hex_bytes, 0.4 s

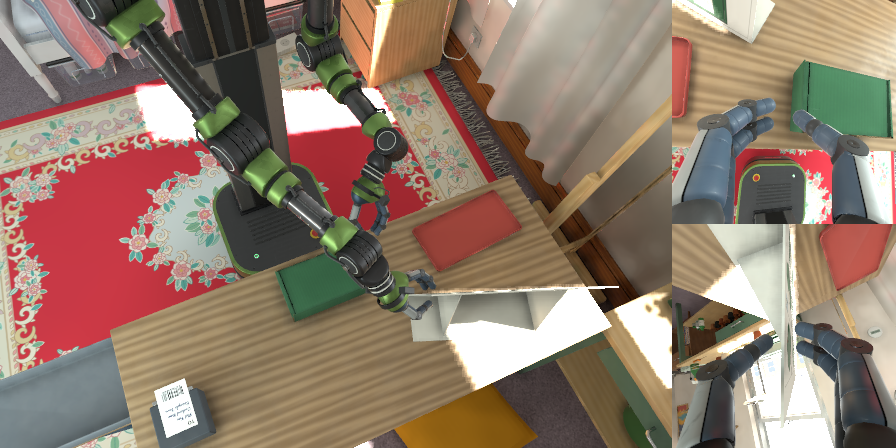R 228 1117 338, 75 65 12, 2 -21 98, 23, tips 0 -20 145, 12 20 147, -12 20 146. L 105 1201 542, 7 79 -61, -90 -21 -38, 19, tips 0 19 146, 12 -18 146, -12 -18 146. Base. Camera 2198, 1 91 42, 100 -1 0

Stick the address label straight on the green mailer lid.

800806829800800800DCF80081580D8007E280D8007E180A800800800800800800D8D800800800800800800800800800800800800
